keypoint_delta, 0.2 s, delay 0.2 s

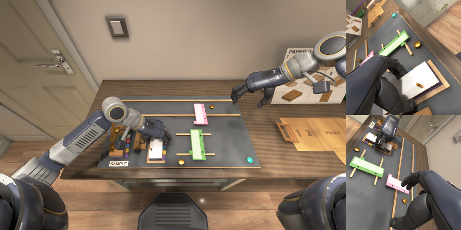R 276 388 338, 0 100 0, -97 0 26, 73, tips 15 4 124, 24 92 126, 6 93 125, -10 40 66, -21 39 59. L -69 546 252, -1 100 1, -100 -1 1, 52, tips 15 -12 124, 24 -79 126, 6 -78 124, -10 -42 56, -22 -42 52. Base. Head 0 54. Camera 1479, 0 81 58, 100 0 0

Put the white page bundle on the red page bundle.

R545521532465500457537500543t500502500i500495500m500496500r500500499l501500500 L511470500486500500513501499t500506500i500492500m500491501r500501504l501502503 B500500500
